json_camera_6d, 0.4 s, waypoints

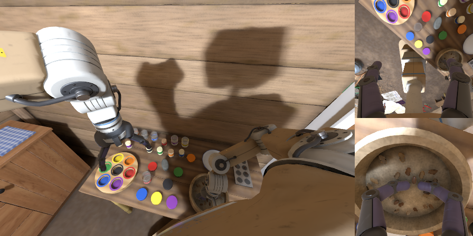R 152 420 615, 0 74 67, -100 0 -1, 13, tips 0 -15 130, 0 14 131. L -166 126 391, 0 74 67, 85 -35 39, 126, tips 0 75 146, 0 -74 147. Base. Head -32 42. Camera 752, 0 -74 -67
{"right": {"position": [0.152, 0.420, 0.615], "rotation": [0.009, 0.672, -0.741, -1.000, 0.004, -0.008], "gripper": 0.013, "thumb": [0.000, -0.015, 0.130], "index": [0.000, 0.014, 0.131]}, "left": {"position": [-0.166, 0.126, 0.391], "rotation": [-0.529, -0.568, 0.631, 0.849, -0.354, 0.393], "gripper": 0.126, "thumb": [0.000, 0.075, 0.146], "index": [0.000, -0.074, 0.147]}, "base": [0.000, 0.000, 0.000], "head": [-0.557, 0.732]}

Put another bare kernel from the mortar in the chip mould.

{"right": {"position": [0.152, 0.427, 0.608], "rotation": [0.008, 0.672, -0.741, -1.000, 0.002, -0.009], "gripper": 0.013, "thumb": [0.000, -0.015, 0.130], "index": [0.000, 0.014, 0.131]}, "left": {"position": [-0.165, 0.126, 0.390], "rotation": [-0.528, -0.568, 0.631, 0.849, -0.354, 0.393], "gripper": 0.126, "thumb": [0.000, 0.075, 0.146], "index": [0.000, -0.074, 0.147]}, "base": [0.000, 0.000, 0.000], "head": [-0.557, 0.732]}
